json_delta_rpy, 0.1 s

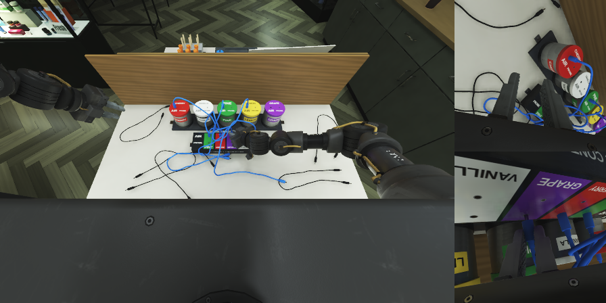R 541 -25 73, 64 47 -61, -59 81 2, 12. L 507 415 264, 43 -26 -86, 54 -69 48, 28. Base. Head 0 63. Camera 113 0 708, 46 0 -89, 0 -100 0

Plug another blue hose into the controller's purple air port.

{"right": {"position": {"x": 0.5, "y": 0.5, "z": -0.5}, "grip": 0.00}}
